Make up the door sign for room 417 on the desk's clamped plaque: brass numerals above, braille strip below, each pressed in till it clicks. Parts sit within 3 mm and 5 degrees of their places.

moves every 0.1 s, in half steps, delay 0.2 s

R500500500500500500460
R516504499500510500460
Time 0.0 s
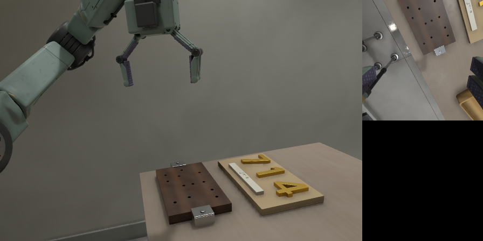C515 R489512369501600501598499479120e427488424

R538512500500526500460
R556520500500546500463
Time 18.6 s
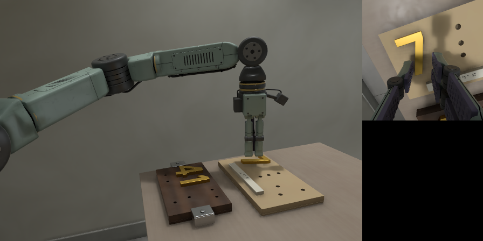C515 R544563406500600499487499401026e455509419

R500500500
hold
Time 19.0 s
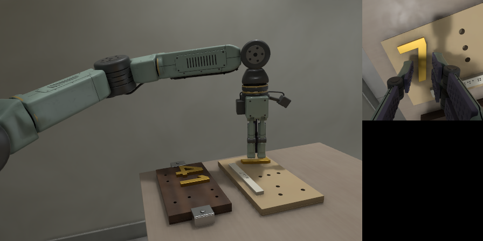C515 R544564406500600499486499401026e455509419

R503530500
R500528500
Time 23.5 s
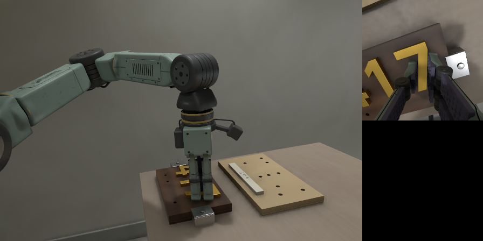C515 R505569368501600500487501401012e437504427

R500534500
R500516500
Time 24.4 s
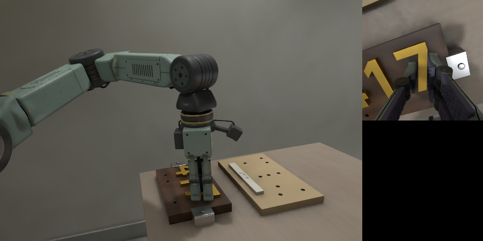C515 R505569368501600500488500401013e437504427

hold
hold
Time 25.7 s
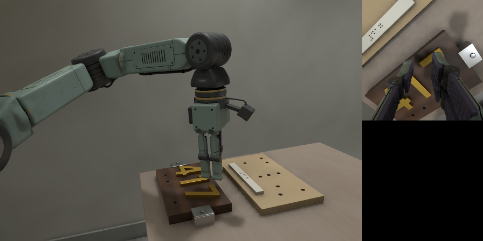C515 R514560376500600500448500415027e440505427

R546506538501570498500
R546512538501562498500
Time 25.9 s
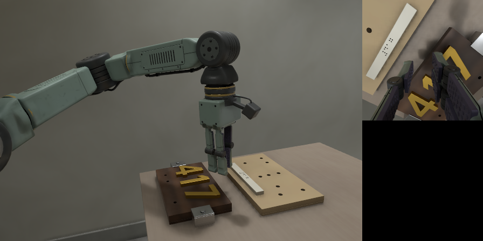C515 R521559381500600499423499436027e443509426

R540518534501550498500
R529524525501536498500
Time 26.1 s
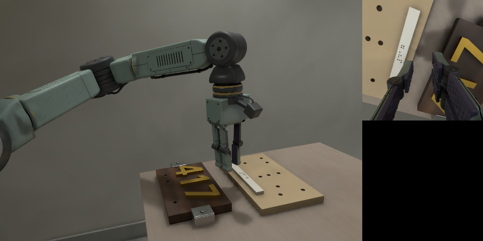C515 R525560385500600499410499457027e446511425

R517520514501520498500
R506510505501508498500
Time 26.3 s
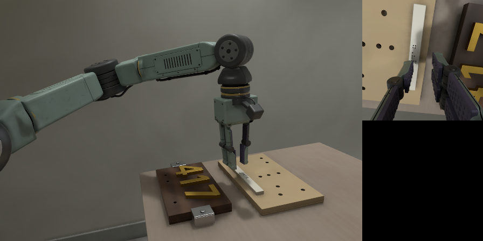C515 R529562388500600500405500470027e447512425

R502504501500502500500
hold
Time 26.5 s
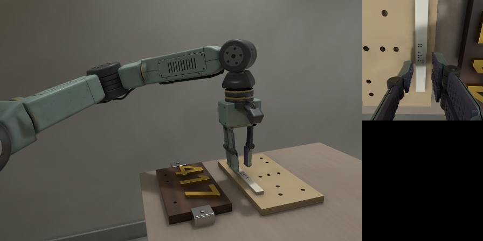C515 R531564390500600500402500479027e448514425

hold
R500512500
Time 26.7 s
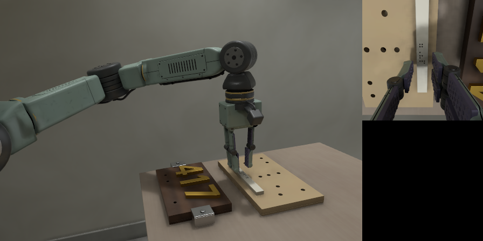C515 R531564390500600500402500479027e448514425

R500526500
R500530500
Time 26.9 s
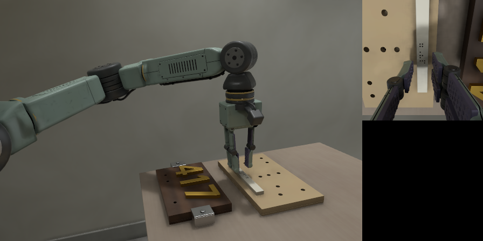C515 R531564390500600500402500479027e448514425

R500522500
R500510500
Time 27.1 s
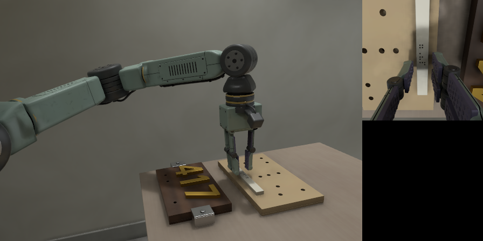C515 R531568390500600500402500479027e448516425

R500504500
hold
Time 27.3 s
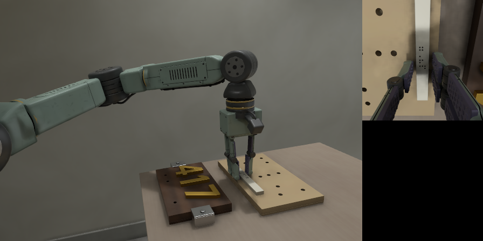C515 R531570390500600500402500479027e448516425

hold
R500500500500500500473
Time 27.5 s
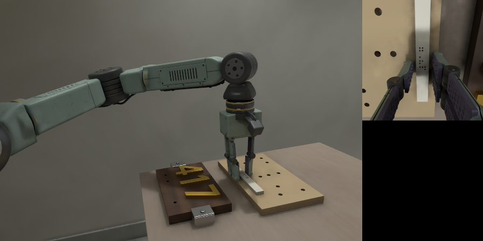C515 R531570390500600500402500479027e448517425

hold
hold
hold
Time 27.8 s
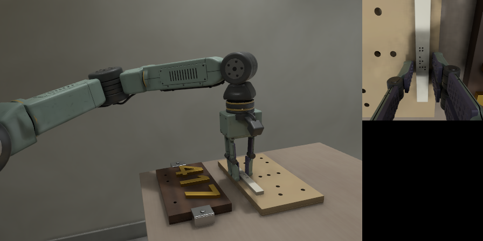C515 R531570390500600500402500479025e448517425

hold
hold
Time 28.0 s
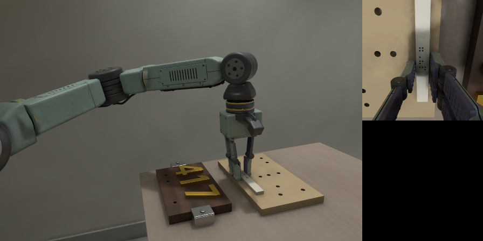C515 R531570390500600500402500479018e448517425

hold
hold
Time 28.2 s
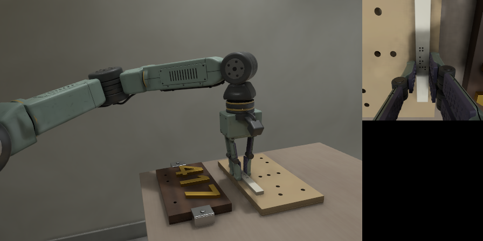C515 R531570390500600500402500479017e448517425

R500498500
R500482500
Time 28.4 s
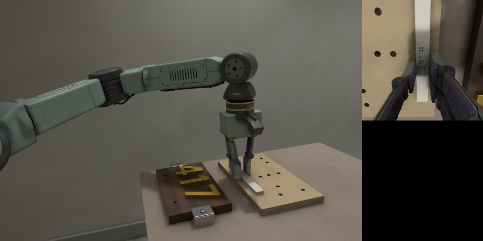C515 R531570390500600500402500479017e448517425

R497464500
R486456499
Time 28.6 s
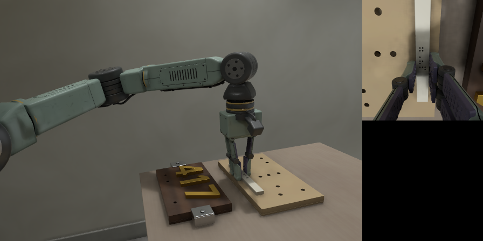C515 R531570390500600500402500479017e448516425

R471458498
R447466494
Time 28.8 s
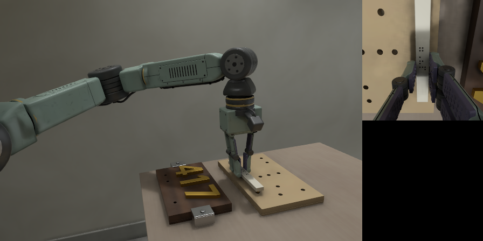C515 R530565390500600500402500479017e447513425

R423474491
R412484490e433500527
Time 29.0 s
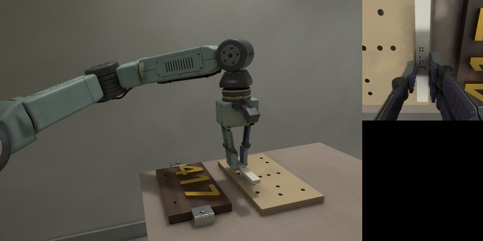C515 R527561389500600500402500479017e443511427

R407492489
R405500489
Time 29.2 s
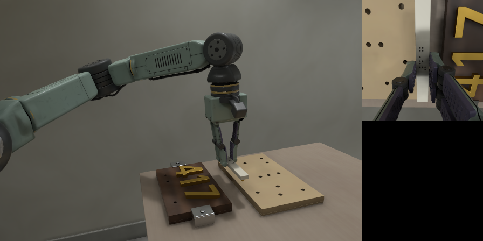C515 R518559388501600500402501479017e436511429

R407504489
R407512489
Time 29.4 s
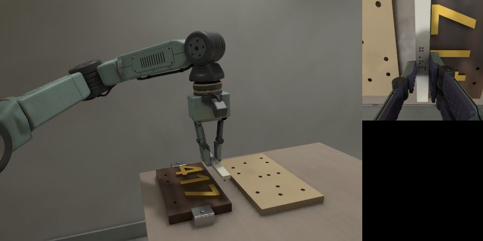C515 R510558387501600500402501479017e432511431

R412520490
R438526492
